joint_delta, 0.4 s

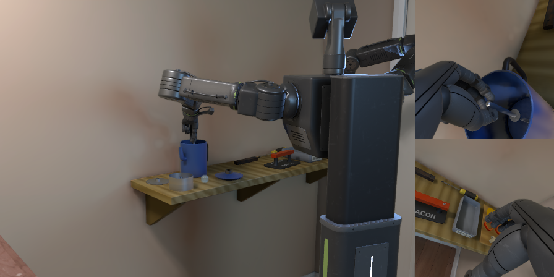R joints -12 125 17 120 93 -48 49, 483 -299 292, 0 0 -100, 100 0 0, 81, tips 13 -10 103, 18 89 104, 3 90 105, -11 90 102, -24 88 86. L joints 105 53 -116 90 80 -42 28, 619 269 149, 1 3 -100, -96 28 0, 7, tips 13 -29 104, 20 -52 105, 5 -47 105, -8 -35 52, -18 -34 47. Torso joints 744. Base. Camera -1156 837 490, 93 -33 -18, -34 -94 0

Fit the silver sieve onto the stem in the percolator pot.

R501500500501500500501500 L581583514581541418465512t500505500i500496500m500492500r500500502l500501502 B500500500
